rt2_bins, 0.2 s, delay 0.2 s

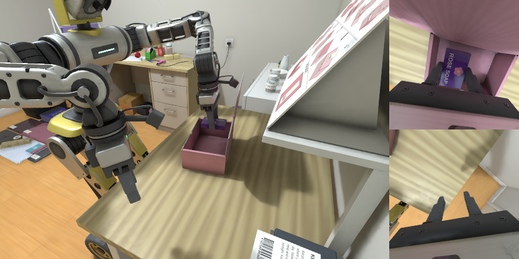R 436 -340 162, 18 0 -98, 70 -71 12, 45. L 477 67 105, 17 2 -98, 13 -99 0, 52. Base. Camera 666 -561 473, -33 79 -52, 92 38 -1

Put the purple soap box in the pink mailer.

0 128 128 128 128 128 128 150 128 129 100 128 128 126 141 128 128 128
